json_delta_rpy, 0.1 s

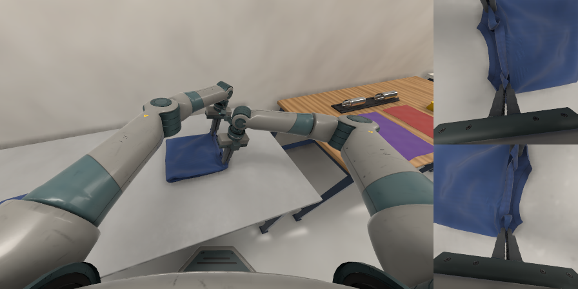R 553 -43 846, -5 20 -98, 26 -94 -21, 4. L 748 17 846, -6 20 -98, -26 94 21, 6. Base. Head 0 48. Camera 136 -2 1433, 67 0 -75, 0 -100 0

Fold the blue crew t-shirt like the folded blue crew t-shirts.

{"right": {"position": {"x": 0.0, "y": -0.7, "z": -0.3}, "rotation": {"roll": 0.1, "pitch": 0.2, "yaw": 0.0}}, "left": {"position": {"x": -0.2, "y": 0.4, "z": -0.8}}}
